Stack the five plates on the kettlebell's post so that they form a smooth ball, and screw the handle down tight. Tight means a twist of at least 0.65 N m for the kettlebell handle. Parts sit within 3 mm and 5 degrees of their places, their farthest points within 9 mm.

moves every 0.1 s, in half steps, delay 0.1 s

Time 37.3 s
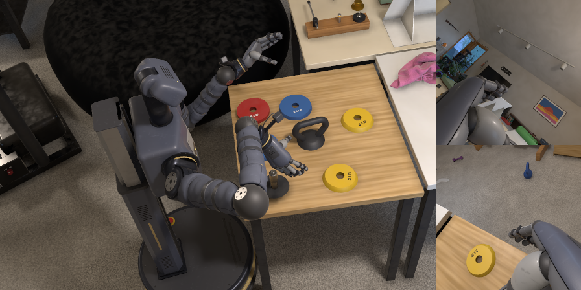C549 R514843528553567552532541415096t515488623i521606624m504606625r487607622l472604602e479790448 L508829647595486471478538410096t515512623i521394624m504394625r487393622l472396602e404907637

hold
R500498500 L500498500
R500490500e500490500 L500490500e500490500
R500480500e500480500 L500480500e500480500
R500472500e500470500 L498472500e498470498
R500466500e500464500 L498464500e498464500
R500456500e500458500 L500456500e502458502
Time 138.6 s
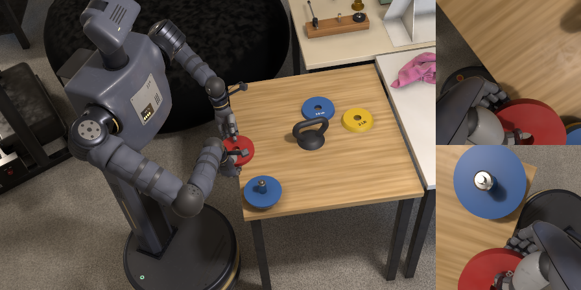C549 R463880556530555578492583445034t515522624i520570626m503571625r487572622l473574609e432805464 L462880582516555418498417444034t515478624i521429625m504429625r487428622l473426609e401810665

R528454425500520500500 L550452425500520502500
R528466421500524500500i500492498e484460445 L555466419502522502500
R529478417500526502500r500497500e489454454 L558478414502526500500i499508499r500503499
R529488417500526502500e486462459 L560486414500528500500m501502499
R528496423500526502500 L557494418500526502500
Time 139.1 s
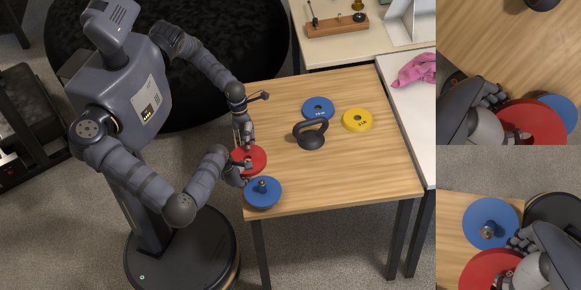C549 R472871535545556570479583448034t515522624i521571625m504571625r487572622l473574609e429794450 L476872561497556417487418445034t515478624i521429625m503429626r487428622l473426609e426824655

R525498433500524500500i500492498r501498499 L552498427500524500500i500508499
R519500444500520500500 L542498440500520500500
R512500459500516500500i500492498 L529498454500514500500
R506498475498510500500 L519496471500508500500m500501499
R502496486498506500500 L510496485500506500500r501502499
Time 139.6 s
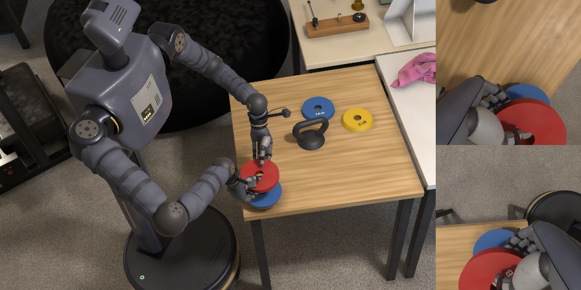C549 R478872519557556561469583453034t515522624i521572625m504571625r488572621l473574609e424791442 L487872544482555419479417448034t515478624i521428626m504429625r487429622l473426609e444833637

Rr500498500
R498496500m499499500 L498494500500500498500i500509498m500501500
Lr500501499
hold
hold
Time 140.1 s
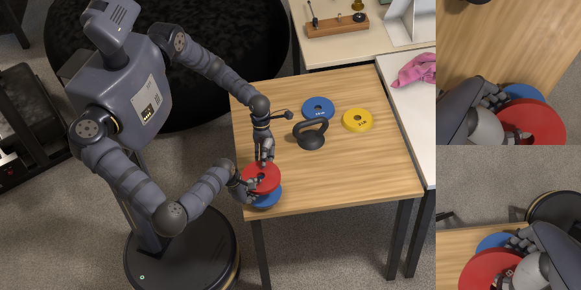C549 R479873518558556560469583453035t515522624i521571625m503572625r488572622l473574609e423791442 L488872543480555419477417449034t515478624i521429626m504429625r488428621l473426609e446834635

L498496502i500508498
R498498502500500502500r500498499 L498500502r500502500
R498504502501500504500 L497506504501500504500
R498512502501500506500m501498499 L497514504501500506500
R498520502 L500520502
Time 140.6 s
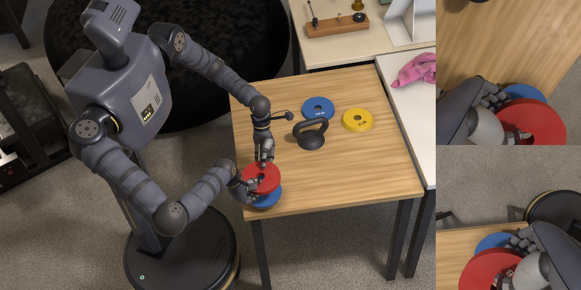C549 R479874518557556560467582454034t515522624i521571625m503572625r488572621l473574609e423792442 L488874543479555419479417449034t515478624i521429625m504429625r488428621l473426609e446834635

R498522500 L498524502
R496520499m500499500l499499500 L498522502r500503500
R496520499r499497500 L498520502
R496528499 L498526502r499503500
R498530500 L498530502
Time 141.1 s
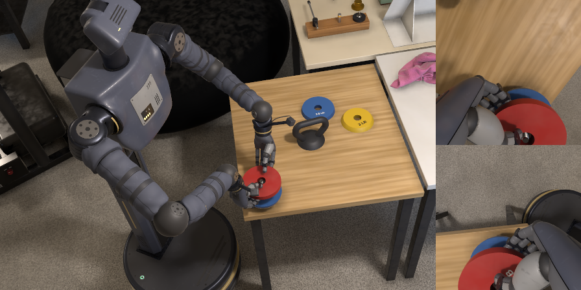C549 R479881519556557560466582454034t515522624i521571625m504572625r487572622l472574609e423795444 L488881543479555419480416449034t515478624i521429625m504429625r488428622l473426609e445835634

R498524500 L498524502
R496514499i500492499r501497499l501500500 L498514502r500502499
R493506495m500498500 L499504506
R491500491 L498498510r501502499
R490500488 L502498512
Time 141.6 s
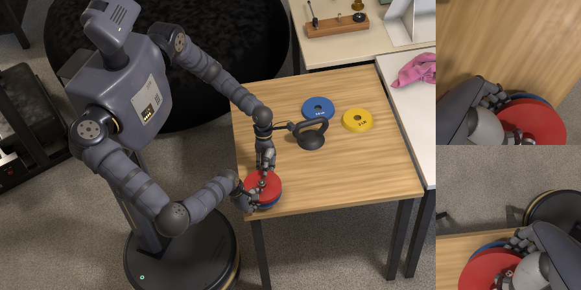C549 R479887518556557560466582454034t515522624i521571626m504571626r487572622l472574609e423799446 L488887543479554419480416449034t515478624i521429625m504429625r487429622l473426609e443836633

R490500486 L504500515
R490502486i499493498 L503502517
R490502486m500499499r501498499 L502502514i499507498
R491504493i499496499 L502502514r500501500
R493506493i500502500 L502506514502500500500r500499500
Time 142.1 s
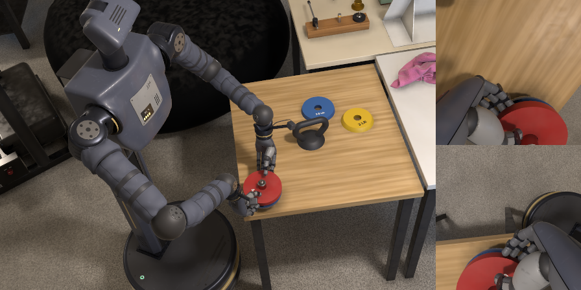C549 R477888515556557560466582454032t515522624i520564624m504574626r488570621l473574609e421799444 L489888546479555419480416449033t515478624i521430625m504430625r488430621l473426609e443835635

R491508491i501506501r500502501 L503506517r500498500
R490506484i501507501r499502501 L501502516i500505499
R485500477m500501500 L504498525i500497501m500500501
R486494475 L504496525i501494502m500499500
L502496514i501494502
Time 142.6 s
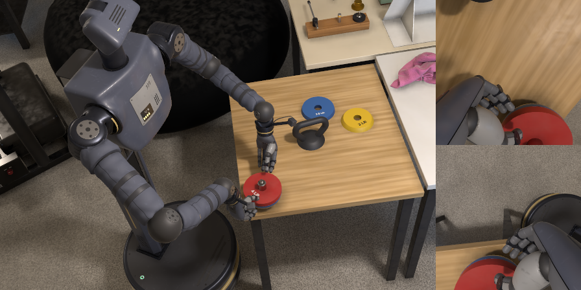C549 R474889511556557560466582454034t515522624i521571625m504571625r487572622l473574609e419799442 L490889551479555419480417448031t515478624i520434624m504429626r488428621l473426609e442834637

R498498498
Li500498500
hold
R498496498 L500496502t500506500i500493500m500494500r500494500l500494500
R497486495 L501486506t500514500i500485500m500485500r500485500l500486500e506490511
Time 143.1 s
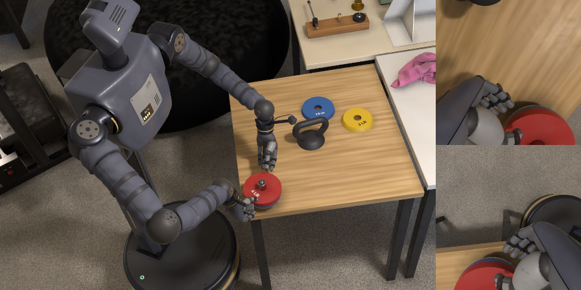C549 R474889510556557560466582453034t515522624i521571625m504571625r487572622l473574609e418798440 L490888552479555419480417448034t515478624i521429625m504428625r488428621l473426609e442833639

R492476501500498500500 L505472519503502496500t500522500i500478500m500479500r500482501l500482498
R482468513500496500500 L512458540510508489500t500523500i500479500m500478500r500482500l500483496
R471466528502494498500 L518454566519514481500i500486500r500486500
R461468545504492499500 L527462589529520472500r500490500l500493497
R454474562506490499500 L530472606536524465500
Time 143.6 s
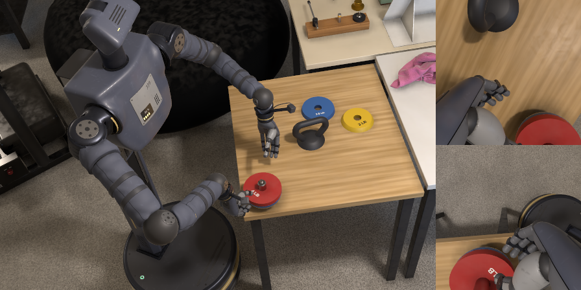C549 R469881514554556562468582453034t515522624i521571625m504571625r487572622l473574609e417795438 L493880563480565427467425442088t515505625i521402626m504402625r487404622l472403606e445827646

R448480575507488497500 L533476610538526461500r500498500
R447486583507486497500 L538480609539526459500
R447490583507484497500 L545484604541526460500e508426552
R448496585507484497500 L551490601541528460500
R456504588509484497500e512544542 L560496596540528462500
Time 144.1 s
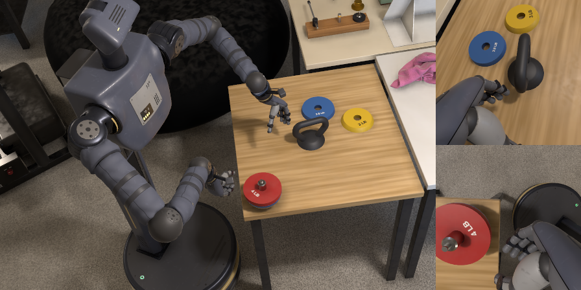C549 R455877535547551572476586454034t515522624i521571625m504571625r487572622l473574609e419800443 L504875594495591460432467435090t515506624i521401626m504401625r487400622l472401605e447808662

R464518588509484497500e510548550 L569502592538526461500
R475532585509482497500e511546556 L578506585538524461500
R485546583509480497500 L583510578536524461500
R498558579509480495500 L588516572536524463500
R507564572509482495500 L590520571536524463500
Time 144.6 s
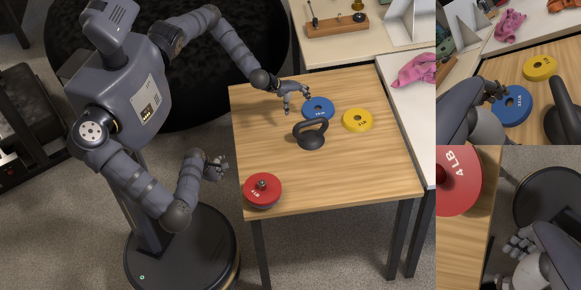C549 R447885559535544582486590458034t515522624i521571625m504571625r487572622l473574609e423812457 L526877618523597492414516451090t515506624i521401626m504401625r487400622l472401605e448799667

R513564563509484497500 L593520569536522463500e499538480
R518562551506486499500 L588524562532520466500e502544474
R525556536504490499500 L575532550525518471500
R527544522502494498500e498518538 L553540537517512480500
R521530511e492518523 L529538519510506489500
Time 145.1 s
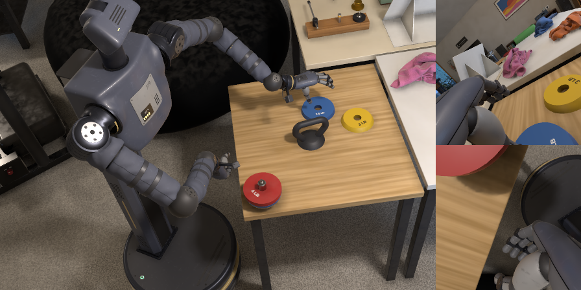C549 R452901573526538589493593463034t515522624i521571625m504571625r487572622l473574609e426819474 L549883635550586511417551478090t515506624i521401626m504401625r487400622l472401605e448809661

R512518504500498500500e494512513 L512526504
R506508499 L502512498
hold
R500500500
hold
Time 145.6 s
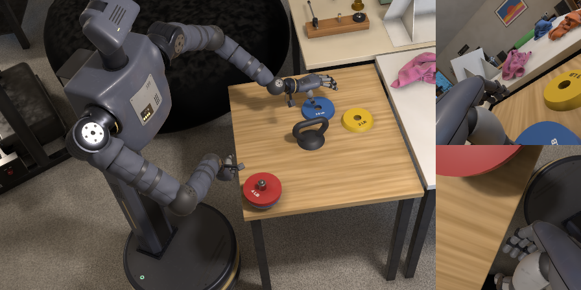C549 R454904574525538589494593463034t515522624i521571625m504571625r487572622l473574609e425822477 L552888637553584512418554481090t515506624i521401626m504401625r487400622l472401605e448815657

L502502500
L506510503
L512522504
L514534504
L512536504
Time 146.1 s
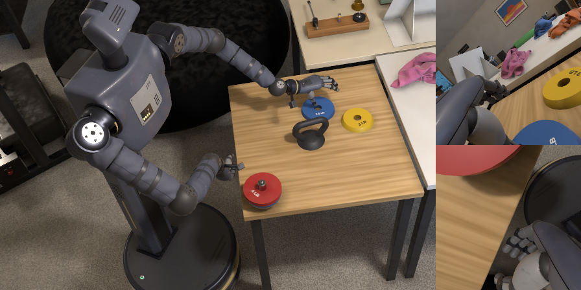C549 R454904574525538589494593463034t515522624i521571625m504571625r487572622l473574609e425822477 L554891637553584512418554481090t515506624i521401626m504401625r487400622l472401605e448817655

L500532500500498500500
L486520496
L475508494
L461504490
L444504483499500504500
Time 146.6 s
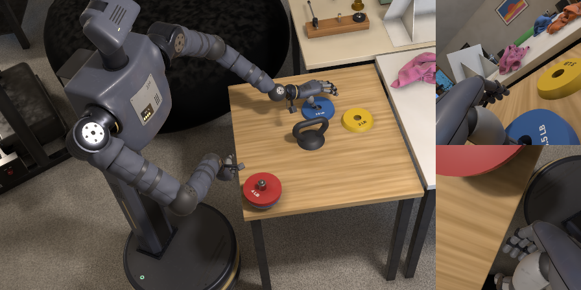C549 R454904574525538589494593463034t515522624i521571625m504571625r487572622l473574609e425822477 L552897637553584513419555480082t516498626i521401626m504401625r487400622l472401605e448822650

L429506477499502508500t499510498e471482532
L419506473498502512500t499513497e472476534
L417506471498504514500t500514497e472474534
L415510462496510516500t500519496e475474531
L414512454496514516500t501523495e480476527
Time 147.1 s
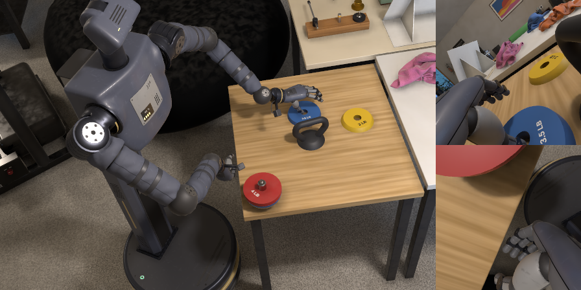C549 R455905574525538589494593463034t515522624i521571625m504571625r487572622l473574609e425822477 L535897631547587511415549481076t514493626i521401626m504401625r487400622l472401605e441817658

L416512444498518516500t502526494
L416512438498522516500t504528493
L419514433498524516500t506530493
L420514427497526518500t508530492
L419514423497530518500t511530492e501488508
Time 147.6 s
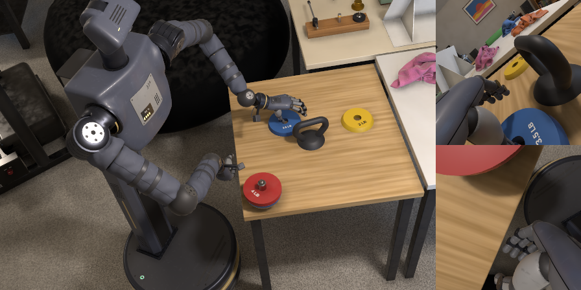C549 R454904575525538589494593463034t515522624i521571625m504571625r487572622l473574609e425822477 L516898617538592503408538497083t507499625i521401626m504401625r487400622l472401605e437811664

L419512423497532518500t514527492
L421510421500532516500t515522492
L425506422500528512500t514515494
L429502422499520508500t510508497
L429500424499512508500t512504499e488524486
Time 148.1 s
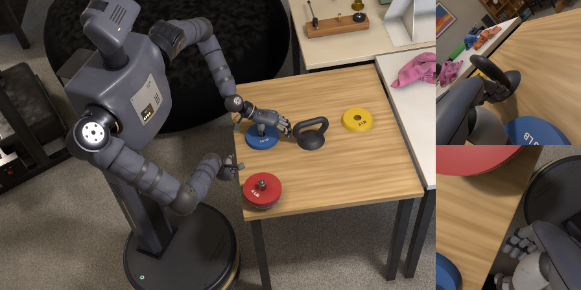C549 R455904575525538589494593463034t515522624i521571625m504571625r487572622l473574609e425822477 L498901598526596495407527524096t513520620i521401626m504401625r487400622l472401605e437810665

L431500424t511500500e483534479
L433500433t512499500e475538478
L436498445t513497500e471532481
L441498463t513497500e470522487
L447500480t510498499e473514494
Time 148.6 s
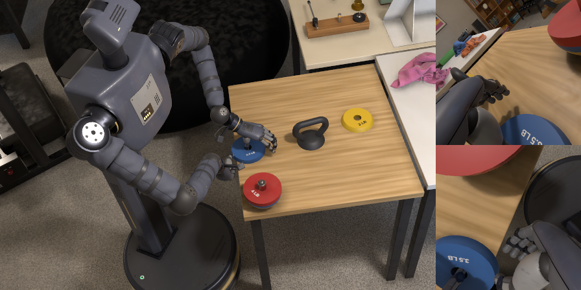C549 R455904574525538589494593463034t515522624i521571625m504571625r487572622l473574609e425822477 L482901583524597494407525528096t515512622i521401626m504401625r487400622l472401605e433817661

L453500491t507501499e478506501
L460500496t509503498e482504501
L466500497t505507498e484502501
Lt509510498e490502500
Lt503511498
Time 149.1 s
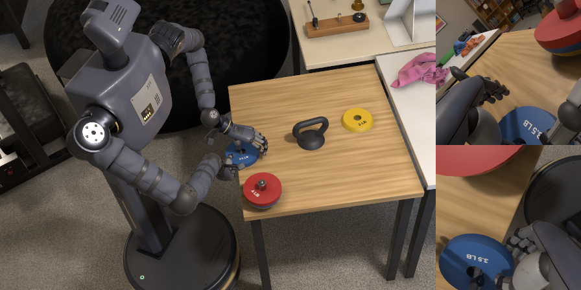C549 R455905574525538589494593463034t515522624i521571625m504571625r487572622l473574609e425822477 L474901582524597494407525528085t518501624i521401626m504401625r487400622l472401605e428819660

Lt505512497
Lt502512497
Lt501511497
Lt498509497
L492500499t497507498
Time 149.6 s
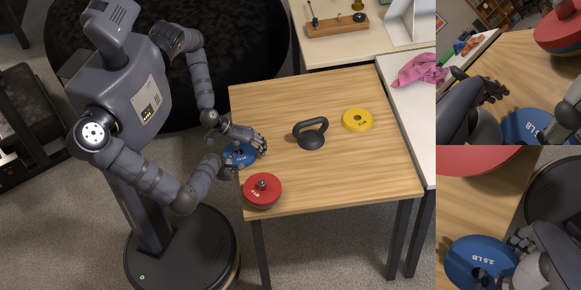C549 R455904574525538589494593463034t515522624i521571625m504571625r487572622l473574609e425822477 L474901582524597493407525527091t518507623i521401626m504401625r487400622l472401605e427819660

Lt497506498
Lt501505499
Lt498503499
Lt502503499
R500496502 L492500501t499501499
R499494504e492506499 L486500500t503501500
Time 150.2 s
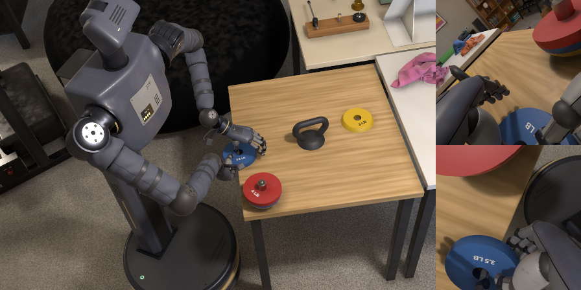C549 R454904574525538589494593463034t515522624i521571625m504571625r487572622l473574609e425822477 L473901582523597493407524527093t515509622i521401626m504401625r487400622l472401605e427819660

R493490503e491506495 L480500499t498501500
R484488500e497500491 L476500498t503502500
R476488498e496500489 L468502497t501504499
R468494499m500498500e488508488 L462502496t503506499
R470496497i499496500e486510488 L462502496t505508499
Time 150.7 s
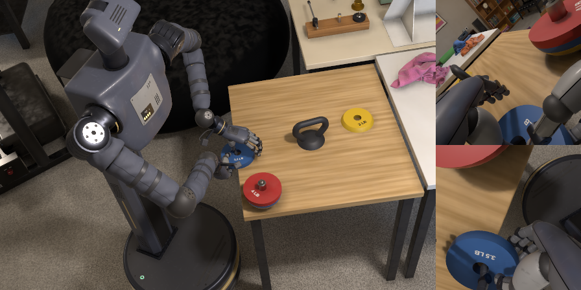C549 R451902575525538589494593463038t515522624i522575626m504575626r487573622l473574609e423823476 L468901581523597494407524527084t512500624i521401626m504401625r487400622l472401605e425819661

R480496497i499495500m500496499e489506490 L470502497t506509499
R490496498i499494500m500495499e495502495 L482496499t506510499
Ri500493499m501494498e498500498 L490486498t506511498
Ri500492499m501494498 L496472499t505511498
Rm501494498 L498462500t504511498
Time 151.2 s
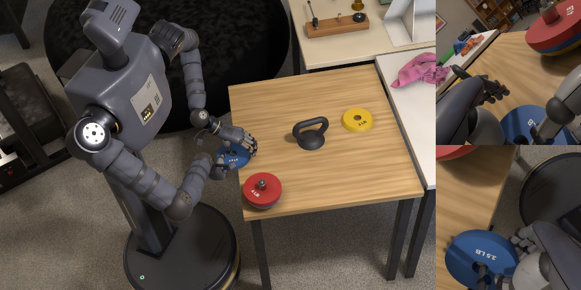C549 R447903574525538589493592463037t515522624i520574626m504574626r487572622l473574609e421824474 L464899581523597494407524527084t514501624i521401626m504401625r487400622l472401605e423819661

Ri500492498m500493498 L498472500
Ri500491498 Lt499500501
Rm500493498 Lt498497502
Rm500493498r501500500 Lt498496502
Ri501491498 Lt499497501
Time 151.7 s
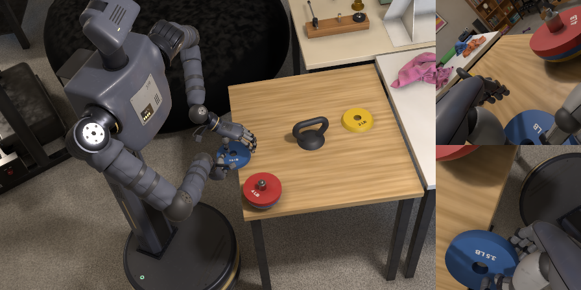C549 R447902574525538589494593463036t515522624i521573625m504573625r487572622l473574609e421824474 L464894581523597493407524527092t516508624i521401626m504401625r487400622l472401605e424816663

hold
Ri500491499
Ri500491499m501493498r499500500 Lt500499500i500501500m500503500r500502500l500499500
L500498502498494502500t500490500i500509500m500511500r500510500l500506503
L497498504497486506500t500489500i500510500m500512500r500511500l500508503
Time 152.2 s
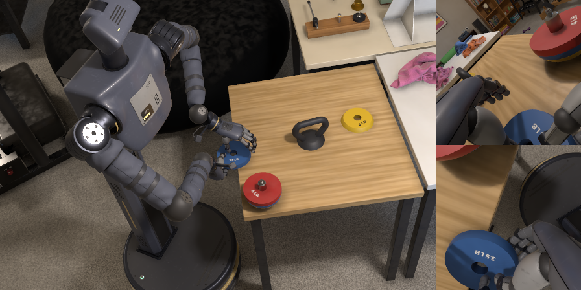C549 R447902575525538589494593463034t515522624i522572626m504571625r488572622l473574609e421824474 L464894581523597493407524527088t515505625i521402626m504402625r487401622l472400605e424816663

Ri499492498 L495498509494474513500t500490499i500510499m500512500r500511500l500510504
L494496515489464521500t500491499i500509499m500512500r500511500l500509502e494502499
L495494519486454526500t499490500i500511500m500512500r500512500l500514501e494500499
Rm499495499 L497494522486450528500t499488500i500512500m500512500r500512500l500513500e490502498
L495496521486448528500t500489500i500511500m500505500r500507500l500511500e488504498
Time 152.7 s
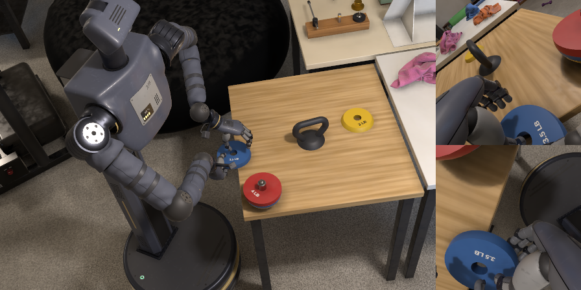C549 R447902575525538589494593463034t515522624i521571625m505570625r487572622l473574609e421824474 L463893585509599489400508494052t515488624i521419625m504422625r487420622l472419609e422817663

L496496524486448528500t500491500i500505500m500505500r500505500l500504500
L498496526487448528500t500498500i500504500m500502500r500504500l500502500
Rm500496498 L498496526486450528500t500498500l500501500
L498498528486450528500t500496499i500504499m500502499
L499498530486448528500t500499500i500501500m500501500
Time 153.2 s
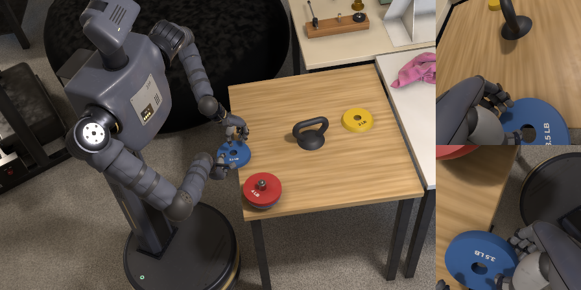C549 R447902575525538589494593463034t515522624i521571625m504571625r487572622l473574609e421824474 L461892591491596475416479450036t515479624i521429625m504428625r488428622l472426609e418817663

Ri500493499 L495500530482448527500t500496500i500502500m500501500e492484511
L491504529478448523500t500501501i500499501m500499501e485478516
L485510530475450518500i500499500
Rm501496499 L479514529473450516500
L477516529470450513500
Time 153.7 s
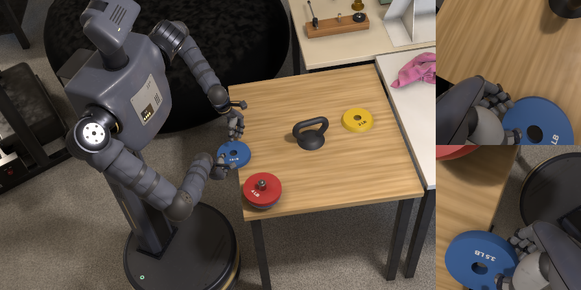C549 R447902575525538589494593463035t515522624i521572626m504571625r487572622l473574609e421825474 L459893598488586451455451425034t515478625i521429625m504429626r488428622l472426609e414812666

L473518528468450509500
Ri500492498 L471520530468450509500
L471522530468450509500
L476528523470450510500e456484495
L484536512470454512500e473500492
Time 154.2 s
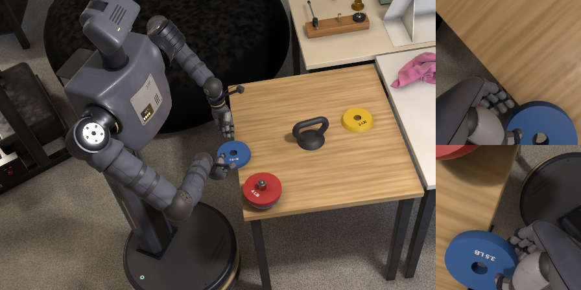C549 R447902575525538589494593463035t515522624i521572626m504572625r487572622l473574609e421824474 L453898605510567426496426432034t515478625i521429625m504428626r488429622l472426609e398805668

Ri499491498 L498538490476464512500e492520487
L507532471484478512500
Rm499495498 L510518463492490511500
L507506467497496508500
L503492478499500506500
